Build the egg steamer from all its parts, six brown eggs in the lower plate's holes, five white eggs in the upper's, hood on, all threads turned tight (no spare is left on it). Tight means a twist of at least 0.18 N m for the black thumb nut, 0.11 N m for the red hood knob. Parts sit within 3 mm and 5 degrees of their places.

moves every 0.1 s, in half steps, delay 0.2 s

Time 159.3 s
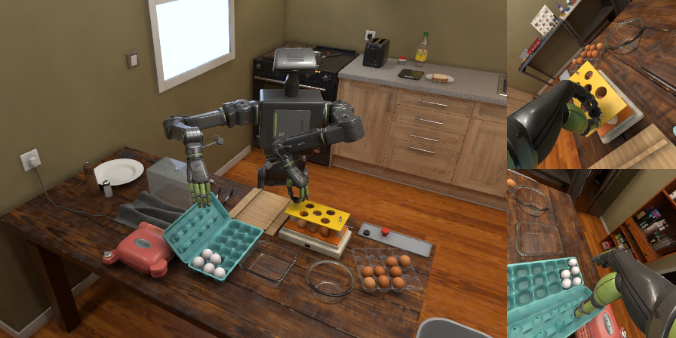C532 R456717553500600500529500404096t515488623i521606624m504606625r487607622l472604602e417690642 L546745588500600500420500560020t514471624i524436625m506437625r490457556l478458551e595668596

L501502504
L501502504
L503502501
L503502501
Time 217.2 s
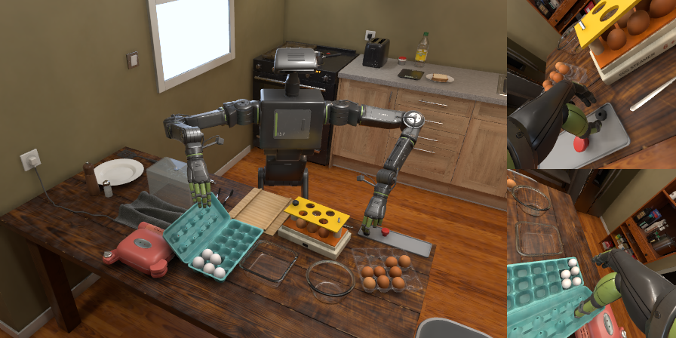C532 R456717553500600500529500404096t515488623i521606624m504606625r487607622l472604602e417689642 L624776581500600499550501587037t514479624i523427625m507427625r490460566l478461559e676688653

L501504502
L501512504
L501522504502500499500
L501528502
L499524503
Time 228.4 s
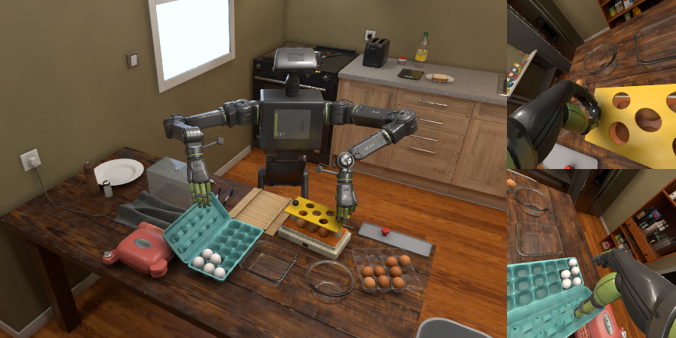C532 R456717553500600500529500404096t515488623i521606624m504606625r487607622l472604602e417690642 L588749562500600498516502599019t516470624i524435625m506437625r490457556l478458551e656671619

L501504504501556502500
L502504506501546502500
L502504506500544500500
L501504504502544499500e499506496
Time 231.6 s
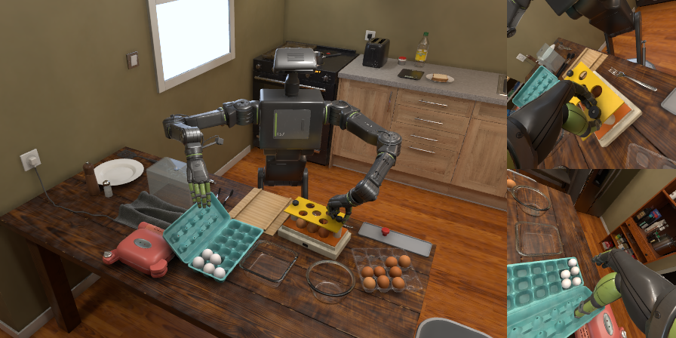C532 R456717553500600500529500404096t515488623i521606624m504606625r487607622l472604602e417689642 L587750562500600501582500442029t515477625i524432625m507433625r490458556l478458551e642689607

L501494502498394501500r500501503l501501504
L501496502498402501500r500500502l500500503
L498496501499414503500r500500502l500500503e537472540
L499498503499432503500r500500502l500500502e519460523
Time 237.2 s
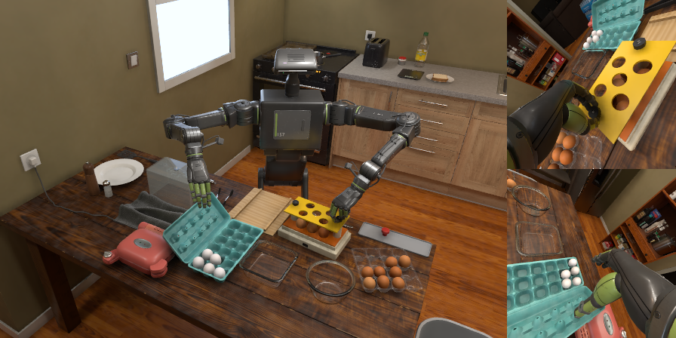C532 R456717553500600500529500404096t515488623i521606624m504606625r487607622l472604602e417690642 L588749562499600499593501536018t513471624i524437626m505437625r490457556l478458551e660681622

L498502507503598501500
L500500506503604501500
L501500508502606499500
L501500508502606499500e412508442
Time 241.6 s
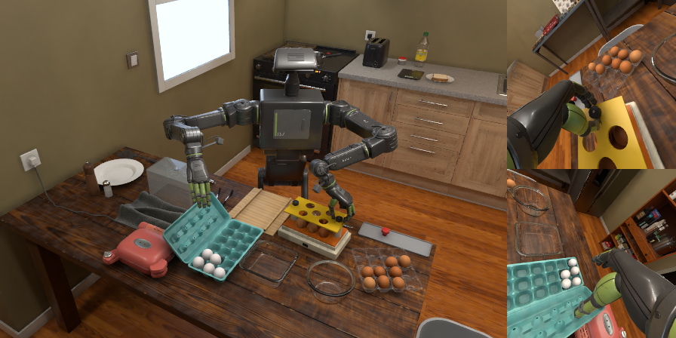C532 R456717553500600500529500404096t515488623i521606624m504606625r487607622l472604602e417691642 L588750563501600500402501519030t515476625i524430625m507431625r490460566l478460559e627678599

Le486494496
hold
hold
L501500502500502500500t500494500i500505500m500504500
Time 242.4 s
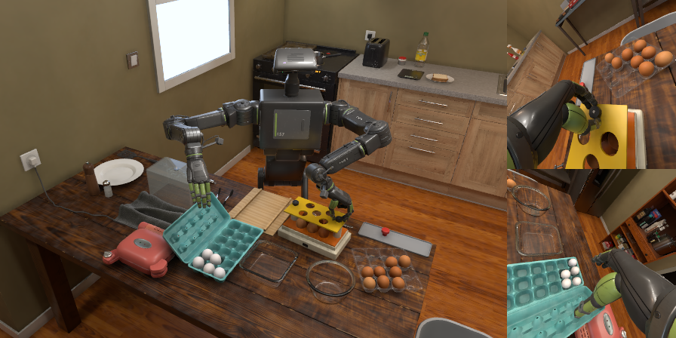C532 R456717553500600500529500404096t515488623i521606624m504606625r487607622l472604602e417690642 L587749562501600500400501502023t515473625i524435626m507434625r490460566l478460559e623675598

L503498501501506502500i500500499m500505500
L501498502501506502500m500506500
L501498502500508500500t500496499m500501499
L501498502500526500500t501491498i499503500m500503498r500500499l501500499
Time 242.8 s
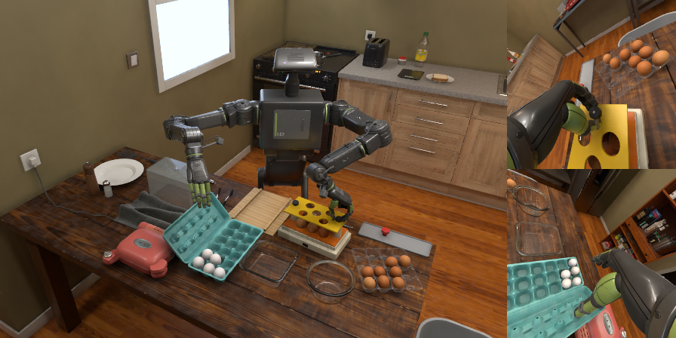C532 R456717553500600500529500404096t515488623i521606624m504606625r487607622l472604602e417690642 L588749563501600500400500506023t515475625i524436625m507438626r490460566l478460559e623675599

L503498503498548501500t501487497i499505499m499504497r500500497l501500497e520482510
L505498502498572501500i499506499m499506498
L504498501500592500500t500488497i499506498r500500497
L503498501500602500500m500505498r500500497l501500498e560480532
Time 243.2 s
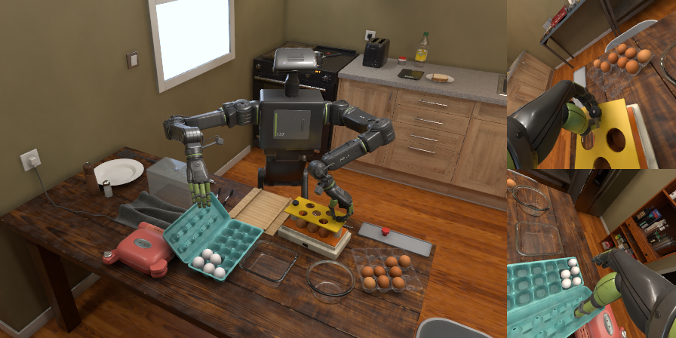C532 R455717553500600500529500404096t515488623i521606624m504606625r487607622l472604602e417691642 L588749563501600500408501539019t516472624i524436625m506439625r490460564l479460557e628671601

L501500502498602501500t500487497i499506498l501500498
L501500502501602502500t500486496i499507498m500506497r500500497l500500498e576490548
L499500503501602502500t500484496i499508498m500507497r500500497l500500498
L499500504500602500500t499487496m500506497l500500498e579518557
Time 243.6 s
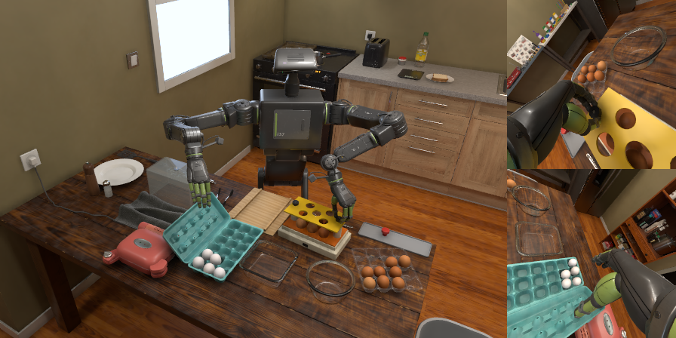C532 R456717553500600500529500404096t515488623i521606624m504606625r487607622l472604602e417691642 L588749562500600499460501592019t516472624i524436625m506439625r490460561l479460555e643668610

L499500504500600500500t499485496i499509498m500507497r500499497l500499498
L499500504501588502500i499510497m500508497l500499498
L498502507501576502500
L498502507503568501500r500499499l500499499e501474510
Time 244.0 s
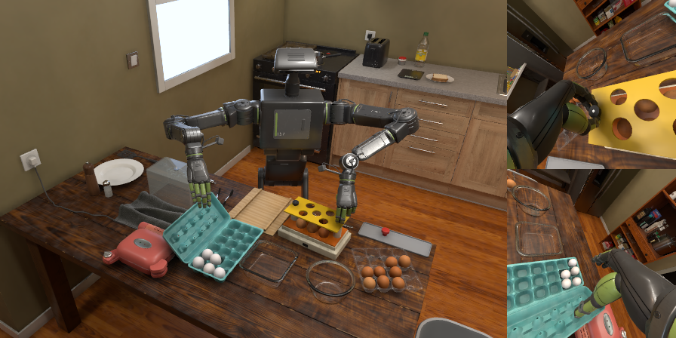C532 R456717553500600500529500404096t515488623i521606624m504606625r487607622l472604602e417690642 L588749562500600499537501593018t514471624i524436625m506438625r490459557l478459552e657670621

L498502507503558501500t502486496
L500502506501548502500
L500500506500544500500m500510496r500499499e506522500
L498502507502544499500e515550501
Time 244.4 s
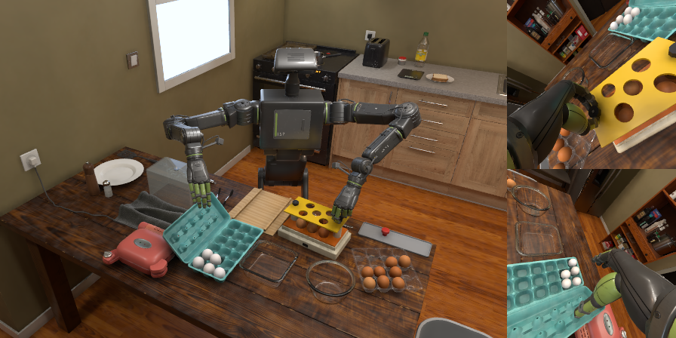C532 R456717553500600500529500404096t515488623i521606624m504606625r487607622l472604602e417690642 L588749562499600499569501572018t513471624i524437625m506438625r490458557l478459551e657665622

L498502507504550501500e517570500
L498500507504560501500e508582493
L498500507503568501500e497582486
L499500509503578501500
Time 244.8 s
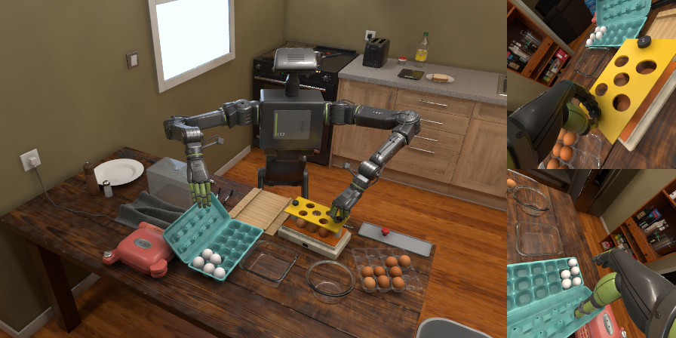C532 R456717553500600500529500404096t515488623i521606624m504606625r487607622l472604602e417691642 L588750562500600499591501542018t514471624i524437625m506438625r490458556l478459551e660678622

L499500509504592501500
L499500509504602501500
L499500509504604501500
L501500510504604501500t503484496i498509497m499508497r499499500
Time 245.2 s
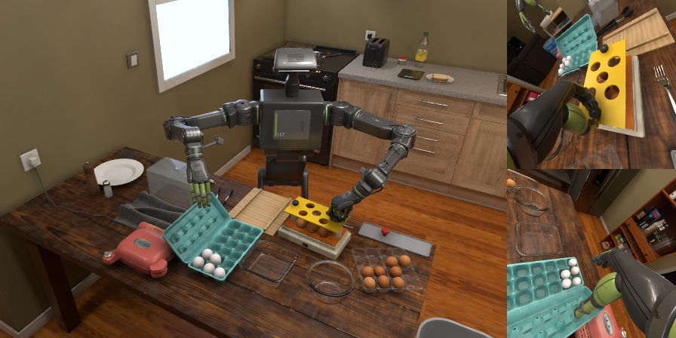C532 R456717553500600500529500404096t515488623i521606624m504606625r487607622l472604602e417691642 L587750562500600499595500469018t514471624i524437625m506438625r490458556l478459551e652688614

L501500510502604499500e410502440
L503500508502594499500e416488453
L503500508504576499500
L503498508504550499500
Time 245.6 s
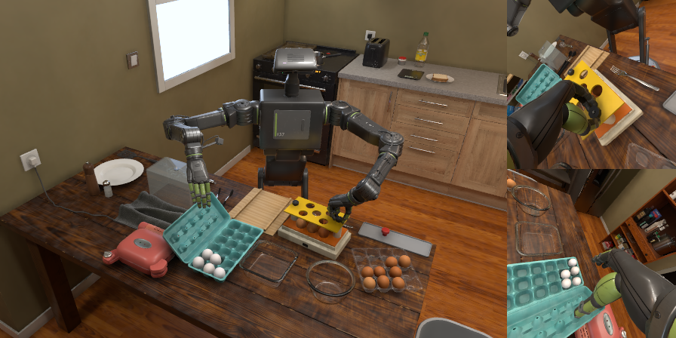C532 R456717553500600500529500404096t515488623i521606624m504606625r487607622l472604602e417690642 L587750562499600499557500418018t514472624i523437625m506439625r490457556l478458551e636689603

hold
Lt503482495m500505498
L505498507502500499500
hold
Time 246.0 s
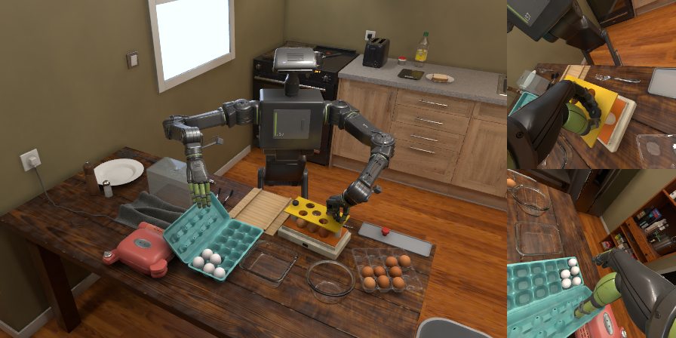C532 R456717553500600500529500404096t515488623i521606624m504606625r487607622l472604602e417690642 L587750562499600500538500408018t514473625i523438625m505440625r490457556l478458551e630689600

Lt501491498i499504499m500503499
L502500506502498499500t501500500i500501500m500501500
L502500506502496499500t500502500i500498500m500498500
L504500505502494499500t500504500i500496500m500496500
L503498503500480500500t500504500i500495500m500495500
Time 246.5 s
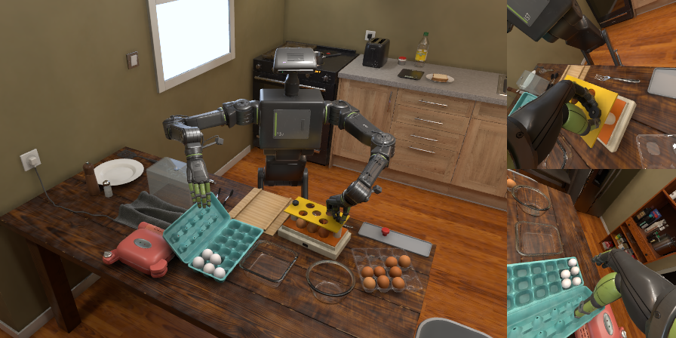C532 R456717553500600500529500404096t515488623i521606624m504606625r487607622l472604602e417690642 L587750563500600500538500408020t514474625i523437625m505439625r490457556l478458551e630689600

L498498501500458500500t501503500i500497500
L498498501498430501500t501501500m500495500r500501502l500501501e550496523
L501498502498406501500t501499500i500499500r500502503
L501496504501392502500i500498501m501497500r501503505l501502505
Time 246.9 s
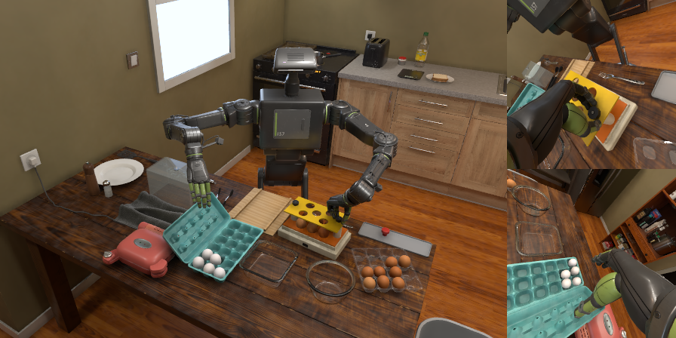C532 R456717553500600500529500404096t515488623i521606624m504606625r487607622l472604602e417690642 L587750562500600500558500419029t514478625i523433625m505434625r490457556l478458551e637689604

L501496504501388502500t500498500r500501506l501501503e585488564
L501498502501390502500
L499496503499402503500t500499500r500500504l501501503
L499496503498410501500e540466543
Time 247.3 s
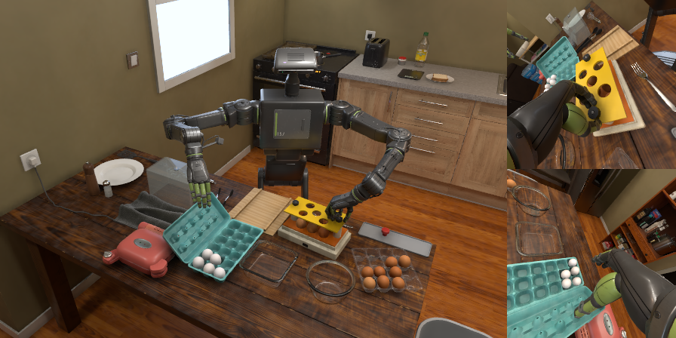C532 R456717553500600500529500404096t515488623i521606624m504606625r487607622l472604602e417691642 L588750562501600500599499484030t515477625i523431626m506431625r490460562l479460555e654687616

L501498502500422500500r500500502
L501498502501434502500l500500502e510456516
L501498502500440500500r500500501
L501498502500440500500e499478503
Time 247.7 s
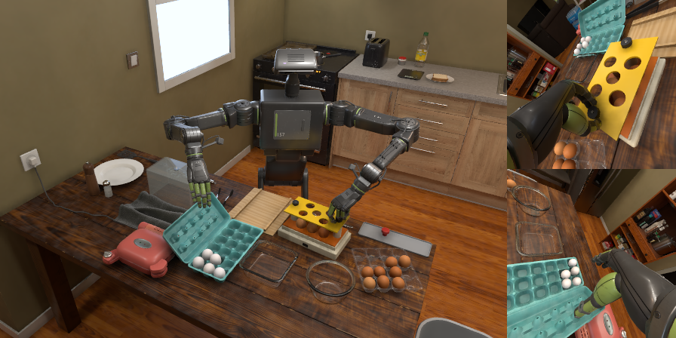C532 R456717553500600500529500404096t515488623i521606624m504606625r487607622l472604602e417691641 L587750562501600500589500545030t515476625i523431626m506431625r490460565l479462558e660679623

L501498502500438500500e503502503
L503498501500438500500
L502496499500436500500
L500498500498430501500
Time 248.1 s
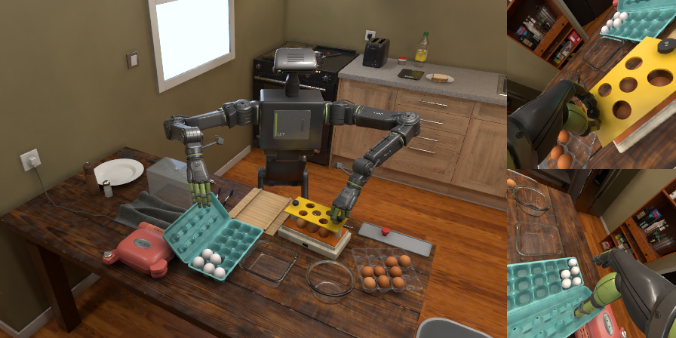C532 R456717553500600500529500404096t515488623i521606624m504606625r487607622l472604602e417691641 L587750563501600500561499579030t515476625i523431626m506431625r490460566l479461559e661677624

L502498499498418501500
L502498499500406500500
L500496500500398500500e437502439
L501496502500390500500
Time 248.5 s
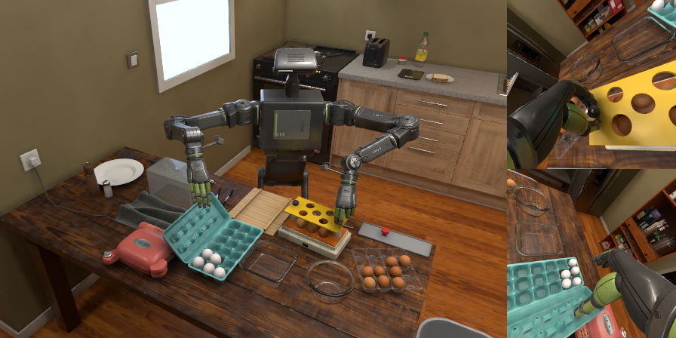C532 R456717553500600500529500404096t515488623i521606624m504606625r487607622l472604602e417691641 L588750562500600500510500600030t515476625i523431626m506431625r490460566l479461559e655680618

L503496501499386498500
L503500503501384497500e410516442
L501498504502384499500e406496450
Re499496498 L502498506502390499500e410470459
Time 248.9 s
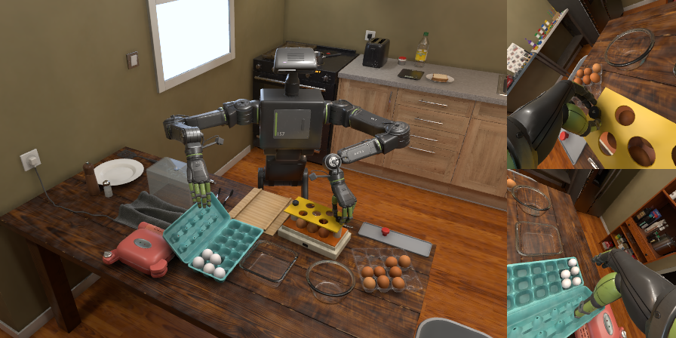C532 R456717553500600500529500404096t515488623i521606624m504606625r487607622l472604602e417691642 L588750562500600500435500576030t515476625i523431626m506431625r490460566l479461559e639682605

L502496506502408499500e427464472
L501496504502430499500e445472483
L503498501502460499500
L503498501500486500500
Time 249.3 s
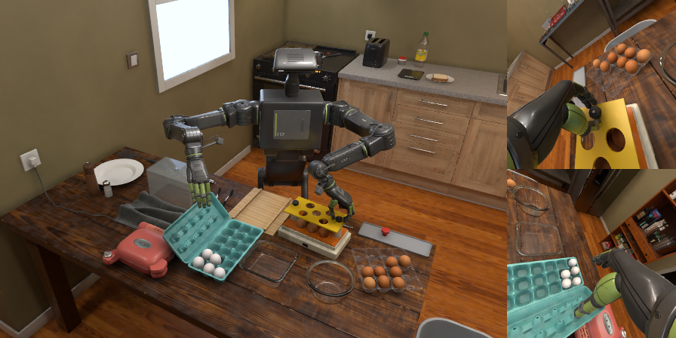C532 R456717553500600500529500404096t515488623i521606624m504606625r487607622l472604602e417690642 L588749563500600501400500506030t515476625i523431626m506431625r490460566l479461559e624676599

hold
hold
L501498502500502500500t500494500i500506500m500505500
L501498502500504500500
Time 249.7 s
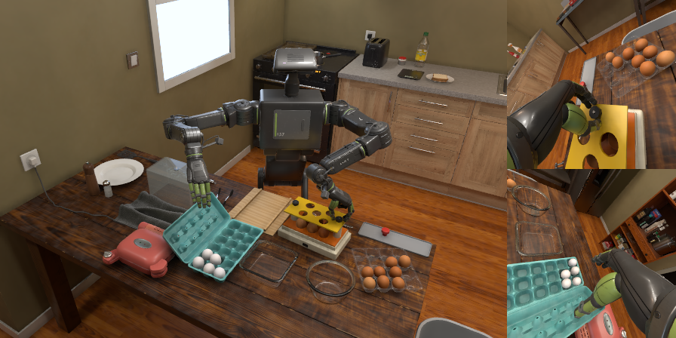C532 R456717553500600500529500404096t515488623i521606624m504606625r487607622l472604602e417690642 L588749563500600501400500500030t515476625i523431626m506431625r490460566l479461559e623676598

L503498501500506500500t500494500i500507500m500505500
L503498503501506502500t500500499i500502499m500505500
L503498503501504502500t500500499m500505500
L503498501500504500500t500494499i500505499m500501500
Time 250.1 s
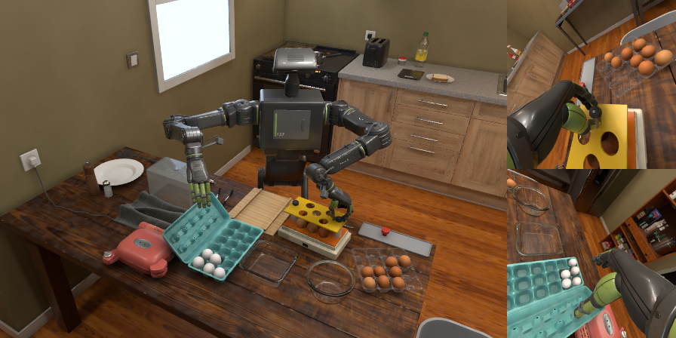C532 R456717553500600500529500404096t515488623i521606624m504606625r487607622l472604602e417690642 L588749563500600501400500503022t515473625i524435626m506436625r490460566l479461559e624676599

L501498502500506500500t501487497i499508498m500502498r500500498l500499499
L501498502498510501500t501485497m500502498r500500497l501500497
L503498503500526500500t501485496i499507498m500505497
L503498503500548500500t500485496i499508498r500500497l501499497
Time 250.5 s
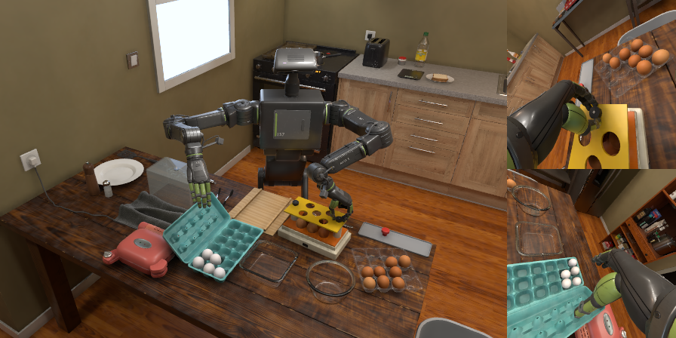C532 R456717553500600500529500404096t515488623i521606624m504606625r487607622l472604602e417690642 L588749563500600501400500507021t515473625i524437626m506437625r490460565l479461559e624676599

L503500501500572500500r500500497l501500497
L503500501498592501500t500485496e551478525
L503500501500602500500r500500497l500500498
L501500502500604500500l500500498e569482540
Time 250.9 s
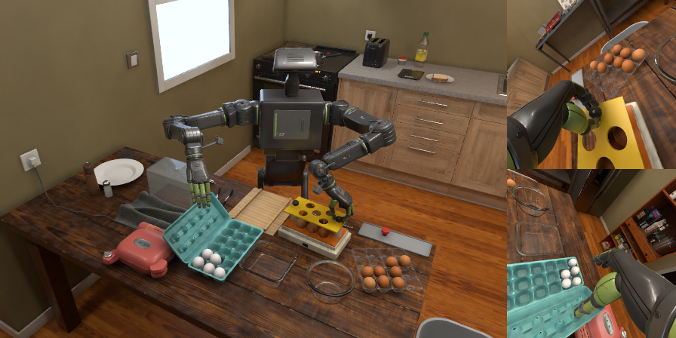C532 R456717553500600500529500404096t515488623i521606624m504606625r487607622l472604602e417690642 L588750562501600501412500547020t515472625i524437626m506437625r490460561l479461555e632672602

L501502502501602502500t502483496i498509498m499507498r500499497l500499498
L501502504501602502500t502482495i498510497e573496553
L501502504500602500500t502481495i498511497m500508497r500499498l500499499
L499502504500602500500e558496552
